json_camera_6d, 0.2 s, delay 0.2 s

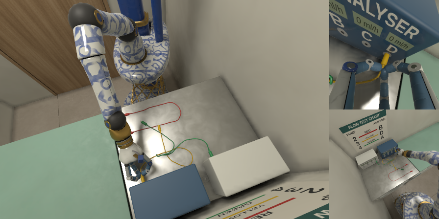R -96 266 639, 31 91 28, -94 34 -5, 1, tips 0 -14 133, 8 6 132, -1 1 132. Base. Camera 731, -4 -43 -90
{"arm": {"position": [-0.096, 0.266, 0.639], "rotation": [0.139, 0.242, -0.960, -0.939, 0.340, -0.050], "gripper": 0.001, "thumb": [0.000, -0.014, 0.133], "index": [0.008, 0.006, 0.132], "middle": [-0.001, 0.001, 0.132]}, "base": [0.000, 0.000, 0.000]}

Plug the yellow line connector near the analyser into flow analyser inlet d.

{"arm": {"position": [-0.096, 0.267, 0.639], "rotation": [0.138, 0.243, -0.960, -0.939, 0.339, -0.049], "gripper": 0.000, "thumb": [0.000, -0.001, 0.124], "index": [-0.007, -0.004, 0.119], "middle": [0.014, -0.008, 0.117]}, "base": [0.000, 0.000, 0.000]}
